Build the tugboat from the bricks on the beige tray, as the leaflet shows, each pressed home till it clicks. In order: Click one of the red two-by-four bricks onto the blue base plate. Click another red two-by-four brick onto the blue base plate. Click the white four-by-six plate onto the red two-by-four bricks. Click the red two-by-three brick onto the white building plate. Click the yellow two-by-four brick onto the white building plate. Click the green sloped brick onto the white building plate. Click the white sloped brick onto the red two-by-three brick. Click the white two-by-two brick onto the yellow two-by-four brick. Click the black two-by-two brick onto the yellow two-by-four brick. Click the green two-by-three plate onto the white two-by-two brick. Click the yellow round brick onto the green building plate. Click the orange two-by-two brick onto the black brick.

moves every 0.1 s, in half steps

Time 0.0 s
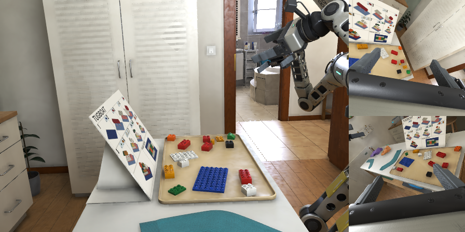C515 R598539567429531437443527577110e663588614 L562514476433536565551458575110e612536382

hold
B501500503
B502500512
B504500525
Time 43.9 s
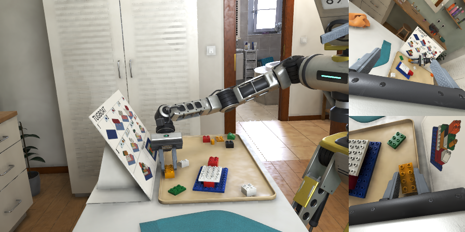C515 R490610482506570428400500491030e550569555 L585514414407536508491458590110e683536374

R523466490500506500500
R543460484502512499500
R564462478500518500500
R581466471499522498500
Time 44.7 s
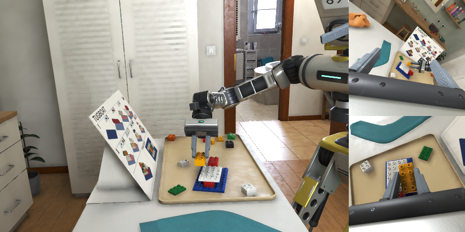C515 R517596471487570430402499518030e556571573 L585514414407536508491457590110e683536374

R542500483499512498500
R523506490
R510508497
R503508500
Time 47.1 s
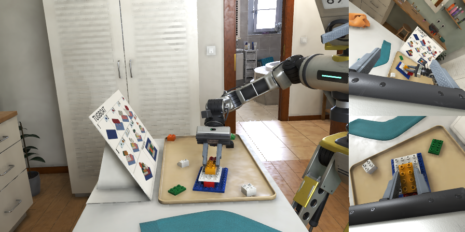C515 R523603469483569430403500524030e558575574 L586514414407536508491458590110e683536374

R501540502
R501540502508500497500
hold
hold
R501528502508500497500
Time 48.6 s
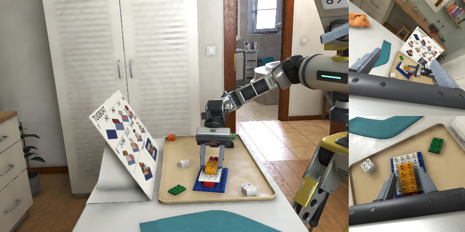C515 R523603469483570431403500524047e558575574 L585514414407536508491458590110e683536374

hold
hold
R501482504500498500496
R504464512500494500500
R511458527500488500500
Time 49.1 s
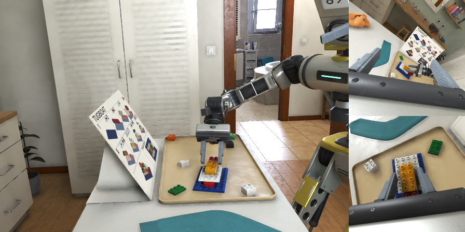C515 R524599470484570430402500522043e557573575 L585514414407536508491457590110e683536374

R517464545499480498500
R523478563497472500500
R529494574497466500500
R530502575497464500500
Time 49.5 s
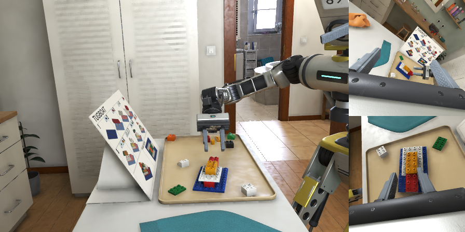C515 R529594483498569428400500502043e561568586 L585514414407536508491457590110e683536374

R530504578497464500500
R531506580497464500500
R531508580497464500500
R530508578496464498500
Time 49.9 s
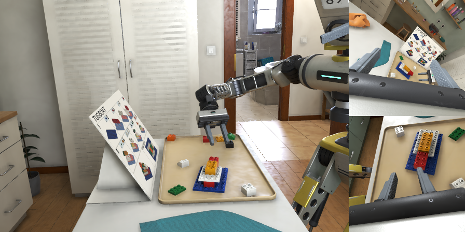C515 R536595500518567428403499476043e568564598 L585514414407536508491457590110e683536374

R529506581498464497500
R529506581499464498500
R529506581499464498500
R531508582498466497500
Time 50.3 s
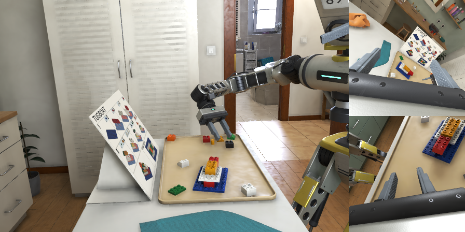C515 R543596518537566434413500451043e574559604 L585514414407536508491457590110e683536374

R529508584498466497500
R529508584499464498500
R529508584499464498500
R529508584500464497500
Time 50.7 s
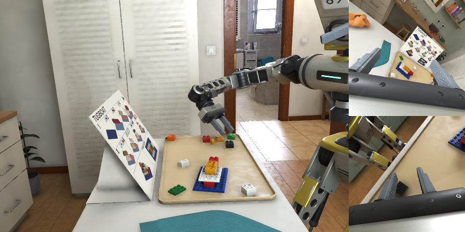C515 R549598536554564445429499430043e578555608 L585514414407536508491457590110e683536374

R529506584500464497500
R527508585500464497500
R527510585500464497500
R525514579500466497500
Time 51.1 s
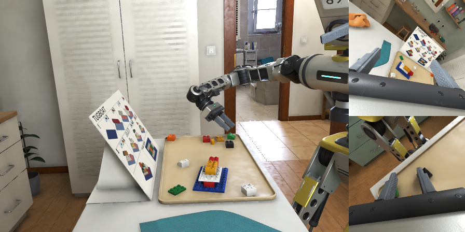C515 R556599554568563461450499413043e580551611 L585514414407536508491458590110e683536374

R522518569500470497500
R516520551500478497500
R510518533502486499500
R505514516
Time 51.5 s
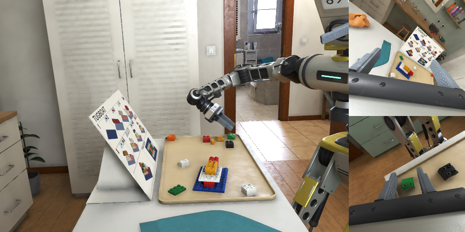C515 R560603566574561473466500406043e581551612 L585514414407536508491458590110e683536374

R502508506500498500500
hold
R500502500
hold
hold
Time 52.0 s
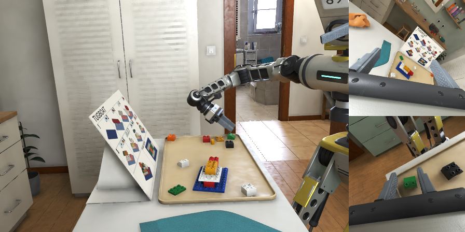C515 R560604567574561474467500406043e581551612 L585514414407536508491458590110e683536374

R500514497
R500528497
R502534499
R500530500
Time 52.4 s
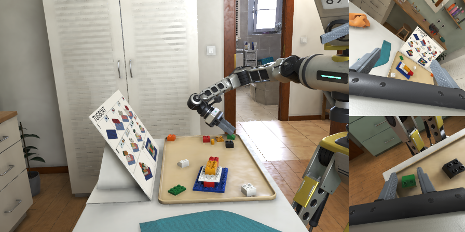C515 R560609566574561473467500406043e581553611 L585514414407536508491458590110e683536374

R500520500
R500510500
hold
hold
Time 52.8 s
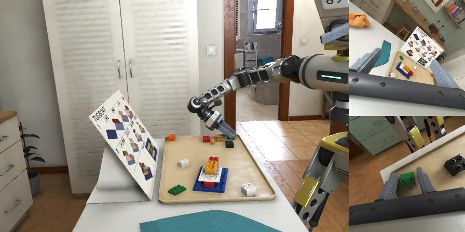C515 R560612566574561473467500406043e581554610 L585514414407536508491458590110e683536374

hold
R500500500501500502460
R500500500501500502460
R500500500500500500470
hold
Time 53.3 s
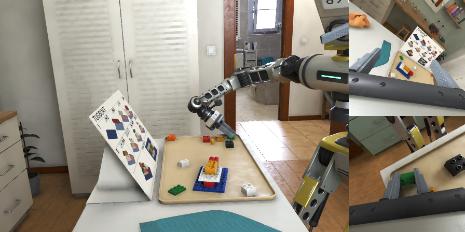C515 R560612566574562474467500406030e581554610 L585514414407536508491458590110e683536374

hold
hold
R498490497500502500500
R497478490500504500500
R491470472500510500500
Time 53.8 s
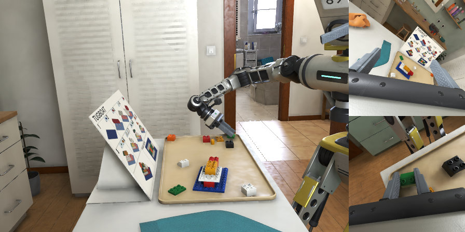C515 R560609565574562473465500406030e581553611 L585514414407536508491458590110e683536374

R485468448500518500500
R476474423500528500500
R470480405500536500500
R469482398499538498500
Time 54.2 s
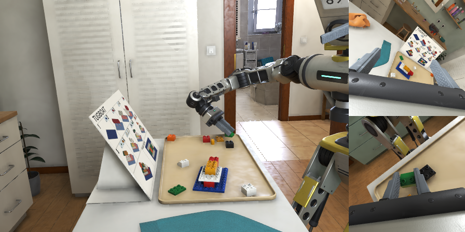C515 R555604550567562459447501415030e578556609 L585514414407536508491458590110e683536374

R466482397497538500500
R466484397498540501500
R466484397500540500500
R466484400500540500500
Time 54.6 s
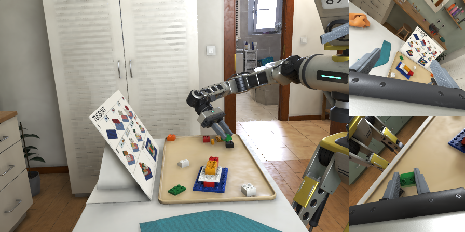C515 R547600527553561441425501434030e575561604 L585514414407536507491458590110e683536374

R463484400498540501500e479514476
R465484398498538501500
R466484400501538502500
R464484401501540502500
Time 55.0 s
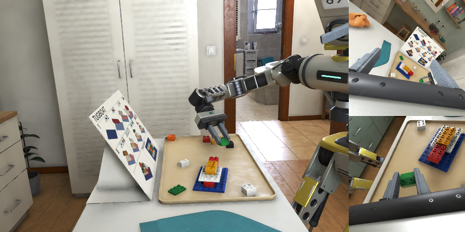C515 R539596505534562429409501458030e569565598 L585514414407536507491458590110e683536374

R464484401498540501500
R463484402498540501500
R463484402500540500500
R463484402501538502500
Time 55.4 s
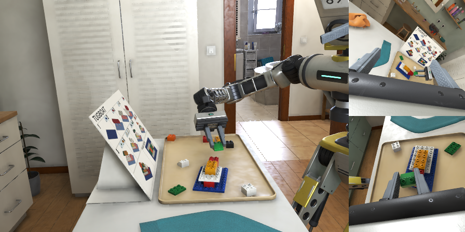C515 R531592484512561422401501486030e562569587 L585514414407536507491458590110e683536374

R464486404501538502500
R464492407501538502500
R466500413500536503500
R473512432500530503500
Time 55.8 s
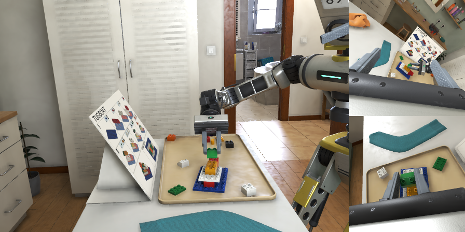C515 R523590463490562422401501513030e555571572 L585514414407536507491458590110e683536374

R480524455500522500500
R489526476
R495522491501504502500
R499516498
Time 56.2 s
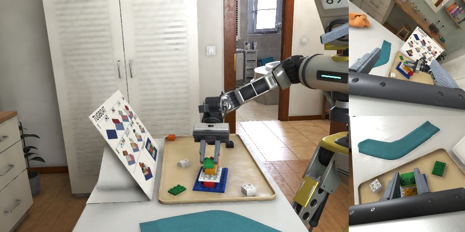C515 R520595457482562424403500524030e554574565 L585514414407536507491458590110e683536374

R500512500
R500508500
hold
hold
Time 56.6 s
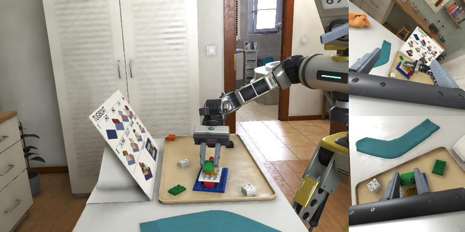C515 R520597456481562424403500524030e555574565 L585514414407536508491458590110e683536374

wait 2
R500504500497500500500
R499510498
R498514501
R500516500
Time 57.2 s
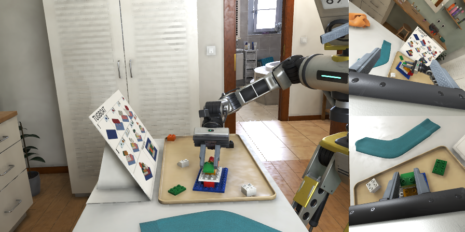C515 R520598456482561423403500524030e555575566 L585514414407536508491458590110e683536374

R501518502
R501518502
R500514500
R500508500
